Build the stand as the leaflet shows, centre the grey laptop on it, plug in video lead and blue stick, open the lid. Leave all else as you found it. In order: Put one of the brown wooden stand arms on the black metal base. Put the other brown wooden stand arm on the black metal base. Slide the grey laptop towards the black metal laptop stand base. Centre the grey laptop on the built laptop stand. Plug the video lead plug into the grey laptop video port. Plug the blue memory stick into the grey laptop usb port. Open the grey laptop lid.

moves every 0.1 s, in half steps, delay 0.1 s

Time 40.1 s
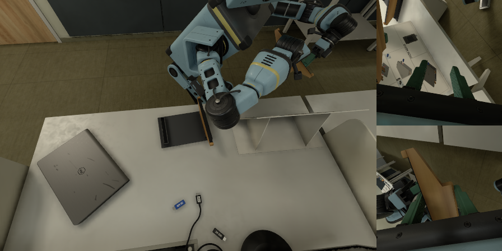C562 R621637404560568542434572477054e532620331 L640651414449577460560564548045e674636508

R515566531486470480500
R505522511
hold
hold
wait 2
R500502497
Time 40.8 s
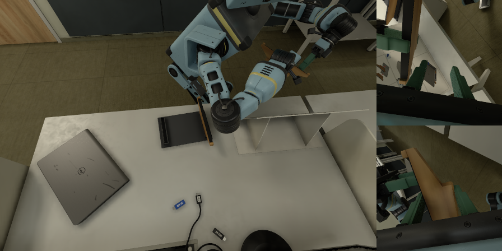C562 R624648410560565547449576461054e536628331 L640651414449577460560564548045e674636508

hold
hold
hold
B499498496
B496493485
B491486469
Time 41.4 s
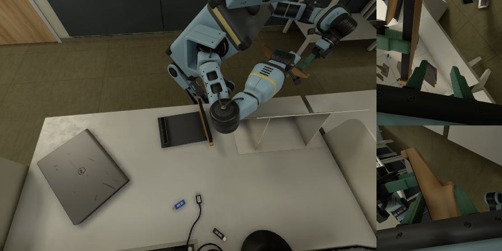C562 R623648409560565546448576461054e535628331 L639651413449577461560564547045e674636507

B486480454
R496498498 B482475442
B479471434
B478470429
B478470430
